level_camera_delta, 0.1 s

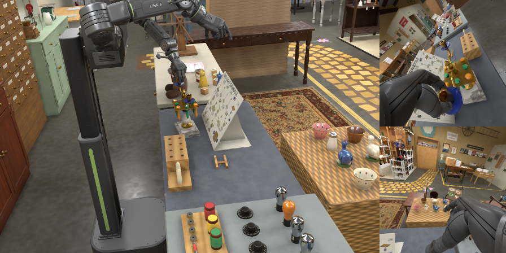R 84 338 1355, 17 87 45, 94 0 -35, 53, tips 12 -5 104, 12 84 105, 5 37 62, -8 34 55, -18 33 50. L -107 704 1930, -1 100 1, -59 -1 81, 21, tips 13 -23 104, 21 -56 105, 5 -56 105, -8 -34 49, -18 -33 44. Base. Camera 961, -3 46 89, 100 7 0

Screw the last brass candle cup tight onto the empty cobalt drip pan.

R499500500500500500501t500500500i499499500m500500499l500501499 L501499499499556500485t503475491i497514495m500514494r500500499l500499499 B500500500
